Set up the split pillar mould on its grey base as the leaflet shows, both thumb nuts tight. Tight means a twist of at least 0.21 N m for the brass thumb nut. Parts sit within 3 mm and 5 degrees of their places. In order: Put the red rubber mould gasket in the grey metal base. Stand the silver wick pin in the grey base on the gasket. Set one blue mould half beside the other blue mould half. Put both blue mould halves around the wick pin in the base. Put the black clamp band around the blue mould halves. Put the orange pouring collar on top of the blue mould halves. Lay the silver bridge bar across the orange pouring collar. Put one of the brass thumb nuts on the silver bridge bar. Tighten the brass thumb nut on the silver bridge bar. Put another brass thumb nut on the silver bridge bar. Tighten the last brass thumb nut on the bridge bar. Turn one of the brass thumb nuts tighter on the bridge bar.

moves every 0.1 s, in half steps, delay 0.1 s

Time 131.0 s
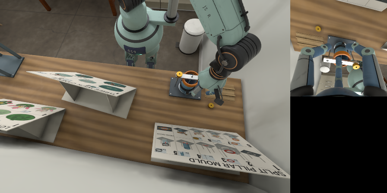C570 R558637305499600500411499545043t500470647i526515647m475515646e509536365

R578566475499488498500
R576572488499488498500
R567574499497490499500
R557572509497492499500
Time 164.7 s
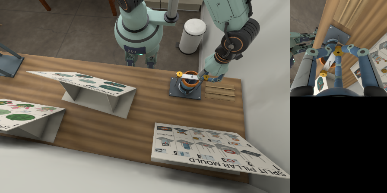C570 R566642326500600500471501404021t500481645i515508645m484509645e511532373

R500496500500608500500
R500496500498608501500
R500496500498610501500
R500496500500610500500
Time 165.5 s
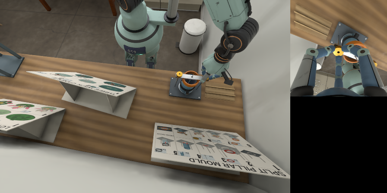C570 R566642326501600500405501531021t500481645i516508645m485509645e511531374

hold
hold
R497496499500496500500t500516492i481489488m518489489
R498496501500494500500t500506498i493496497m507496497
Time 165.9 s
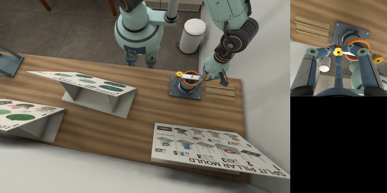C570 R566642326501600500409501541021t500481645i516508645m484509645e511531374

Rt500499500i501500500m499501500
R497498499501488502500t500497500i503501500m498502500
R499498498501450502500t500496500i504502500m496502500
R499500498500412500500t500492500i508505500m493504500
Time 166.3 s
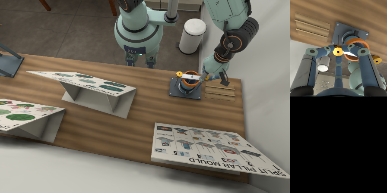C570 R566642326500600500407500536025t500478646i517509645m482510646e511531374

R502500499500396500500i507505501m493504501
R502500499500394500500i505504501m495503501
R502500499500392500500
R500500500500392500500
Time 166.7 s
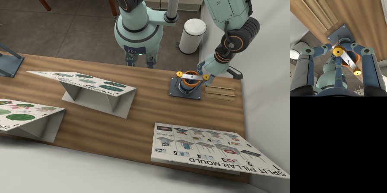C570 R566642326500600500406500465041t500471646i524513646m475514646e511531374

R500500500502394499500
R502500499502394499500i501501500
R502500499500390500500
R503500501500392500500
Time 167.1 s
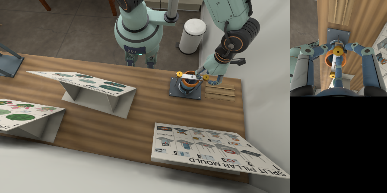C570 R566642325500600500460501408042t500470646i525514646m475514646e511531373

R501500502500392500500
R501500502500392500500
R501500502500394500500
R501500502500392500500
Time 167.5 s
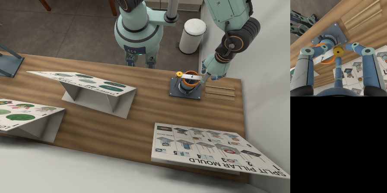C570 R567642326500600500539500408043t500470646i526515646m475514646e511531374

R500500500501392502500
R500500500501392502500
R501500502500392500500
R499500503500390500500
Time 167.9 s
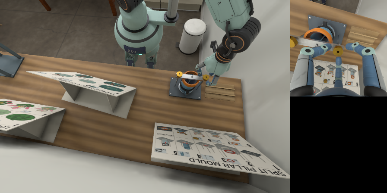C570 R567642326500600500594500465043t500470646i526515646m475514646e512532374

R498500501500392500500
R500500500500392500500
R500500500500392500500
R498500501501392502500
